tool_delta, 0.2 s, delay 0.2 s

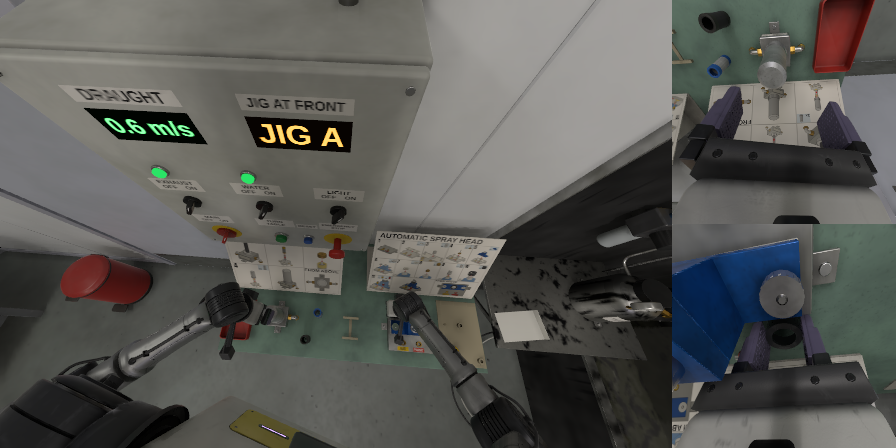R 229 923 76, 0 100 0, -100 0 4, 40. L -239 693 56, 0 100 0, -95 0 32, 94. Base. Camera 938, 0 90 44, 100 0 0

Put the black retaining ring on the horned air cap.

R502498459500501494490
